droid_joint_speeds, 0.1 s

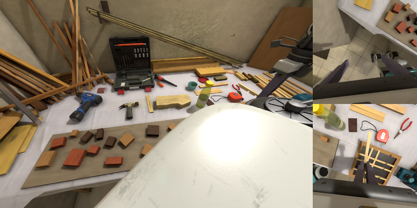R joints 79 146 -74 102 -78 98 -16, 18 -641 154, 0 1 -100, -43 -90 -1, 9. L joints 116 74 -85 121 113 -112 51, 330 330 226, 0 0 -100, 0 -100 0, 128. Torso joints 363. Base. Camera 125 -59 464, 48 -51 -71, -73 -68 0

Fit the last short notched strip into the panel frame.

[0.65, -0.02, -0.43, -0.63, -0.62, 0.08, -0.35, 1.00, -0.04, 0.03, -0.02, 0.05, -0.04, 0.05, 0.00, 0.00, 0.024, 0.000, 0.000, 0.00]
